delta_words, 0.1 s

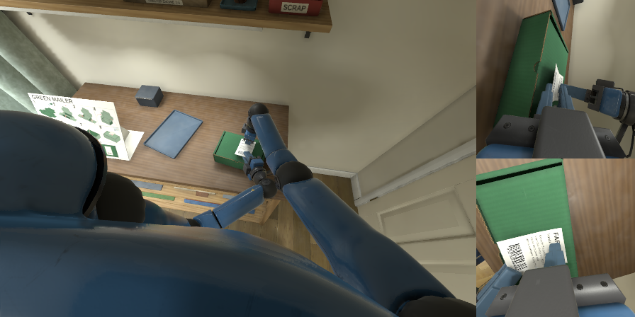R 51 743 520, -12 99 8, 32 -4 95, 0. L 40 731 431, -32 38 87, 15 -88 44, 16. Base. Camera 834, 0 87 50, 100 0 0

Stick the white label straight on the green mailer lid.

R down 8 tipaway 0 L left 5 up 8 near 12 tipaway 0 open 3 B500500500
